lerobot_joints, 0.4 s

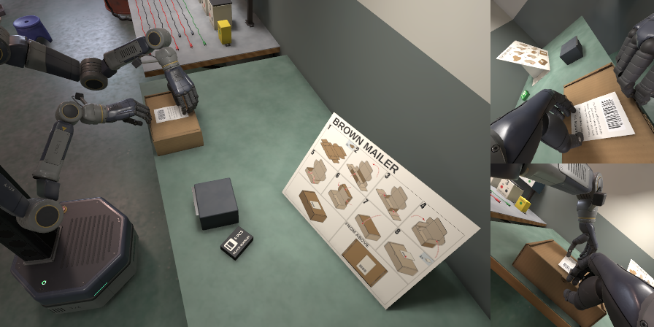R joints 8 28 -68 106 -20 -67 48, 476 93 82, 45 17 -88, 82 32 48, 14, tips 15 32 124, 21 61 125, 4 61 125, -13 62 122, -28 64 109. L joints 16 56 -24 62 52 -90 -49, 614 132 90, 1 0 -100, -45 89 -1, 41, tips 15 -19 124, 21 -74 126, 3 -76 125, -12 -75 122, -27 -77 109. Torso joints 500. Base. Camera 710 -784 838, 9 63 -77, 99 -15 0
{"right_j1.pos": 8.2, "right_j2.pos": 27.9, "right_j3.pos": -68.2, "right_j4.pos": 105.6, "right_j5.pos": -19.6, "right_j6.pos": -67.2, "right_j7.pos": 47.8, "right_grip.pos": 15, "right_thumb_x.pos": 14.8, "right_thumb_y.pos": 32.0, "right_thumb_z.pos": 124.4, "right_index_x.pos": 20.8, "right_index_y.pos": 61.3, "right_index_z.pos": 125.2, "right_middle_x.pos": 4.3, "right_middle_y.pos": 61.5, "right_middle_z.pos": 124.9, "right_ring_x.pos": -12.6, "right_ring_y.pos": 61.7, "right_ring_z.pos": 121.6, "right_little_x.pos": -27.7, "right_little_y.pos": 63.6, "right_little_z.pos": 109.3, "left_j1.pos": 15.7, "left_j2.pos": 56.2, "left_j3.pos": -24.1, "left_j4.pos": 61.9, "left_j5.pos": 51.7, "left_j6.pos": -90.2, "left_j7.pos": -49.5, "left_grip.pos": 43, "left_thumb_x.pos": 14.9, "left_thumb_y.pos": -19.2, "left_thumb_z.pos": 124.3, "left_index_x.pos": 20.8, "left_index_y.pos": -74.4, "left_index_z.pos": 125.6, "left_middle_x.pos": 3.4, "left_middle_y.pos": -75.8, "left_middle_z.pos": 125.3, "left_ring_x.pos": -12.5, "left_ring_y.pos": -74.7, "left_ring_z.pos": 121.6, "left_little_x.pos": -27.4, "left_little_y.pos": -77.0, "left_little_z.pos": 109.5, "t1.pos": 500.2, "forward.pos": 0.0, "left.pos": 0.0, "turn_left.pos": 0.0}

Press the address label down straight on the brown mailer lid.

{"right_j1.pos": 9.2, "right_j2.pos": 27.2, "right_j3.pos": -68.1, "right_j4.pos": 100.4, "right_j5.pos": -18.9, "right_j6.pos": -61.7, "right_j7.pos": 48.3, "right_grip.pos": 15, "right_thumb_x.pos": 14.5, "right_thumb_y.pos": 31.9, "right_thumb_z.pos": 124.2, "right_index_x.pos": 20.8, "right_index_y.pos": 61.3, "right_index_z.pos": 125.2, "right_middle_x.pos": 4.3, "right_middle_y.pos": 61.4, "right_middle_z.pos": 125.8, "right_ring_x.pos": -12.1, "right_ring_y.pos": 60.9, "right_ring_z.pos": 121.5, "right_little_x.pos": -27.6, "right_little_y.pos": 63.5, "right_little_z.pos": 109.4, "left_j1.pos": 17.2, "left_j2.pos": 50.5, "left_j3.pos": -24.9, "left_j4.pos": 72.2, "left_j5.pos": 50.5, "left_j6.pos": -93.6, "left_j7.pos": -45.4, "left_grip.pos": 42, "left_thumb_x.pos": 15.0, "left_thumb_y.pos": -19.5, "left_thumb_z.pos": 124.4, "left_index_x.pos": 21.0, "left_index_y.pos": -75.5, "left_index_z.pos": 125.1, "left_middle_x.pos": 4.4, "left_middle_y.pos": -74.3, "left_middle_z.pos": 125.1, "left_ring_x.pos": -12.5, "left_ring_y.pos": -75.2, "left_ring_z.pos": 121.6, "left_little_x.pos": -27.5, "left_little_y.pos": -77.6, "left_little_z.pos": 109.4, "t1.pos": 499.1, "forward.pos": -0.3, "left.pos": 0.0, "turn_left.pos": 0.0}
